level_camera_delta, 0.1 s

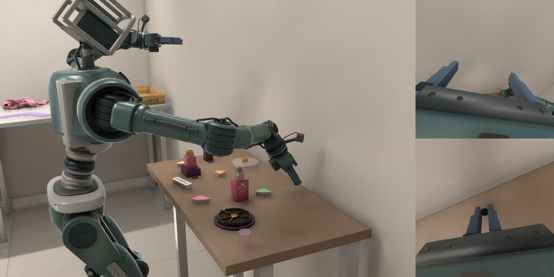R 278 551 1342, 50 86 9, 18 0 -98, 14. L -118 94 1686, 100 7 -2, -1 -11 -99, 110. Base. Camera 595, -1 28 96, 100 4 0

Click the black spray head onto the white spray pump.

R467468517499484503486 L500500500
